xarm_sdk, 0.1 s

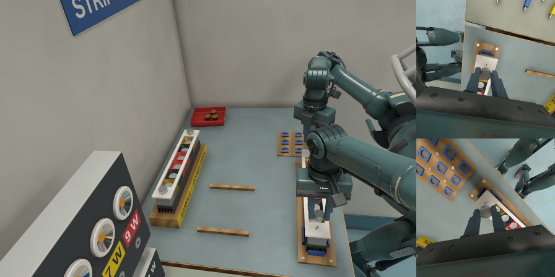R 307 -179 134, 0 -1 -100, -79 61 -1, 24. L 327 125 136, 0 -1 -100, 100 -8 0, 24. Base. Camera 440 645 715, 19 -81 -56, -98 -15 -12
right.set_servo_cartesian([307.3, -179.0, 134.0, -179.6, -0.2, -127.7])
right.set_gripper_position(189)
left.set_servo_cartesian([326.6, 125.0, 135.5, 179.9, 0.4, 85.4])
left.set_gripper_position(189)
base.move(0.0, 0.0, 0.0)

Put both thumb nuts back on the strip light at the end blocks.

right.set_servo_cartesian([306.3, -178.8, 113.0, -179.5, -0.1, -127.7])
right.set_gripper_position(111)
left.set_servo_cartesian([326.8, 126.0, 114.5, 180.0, 0.4, 85.5])
left.set_gripper_position(109)
base.move(0.0, -0.1, 0.0)
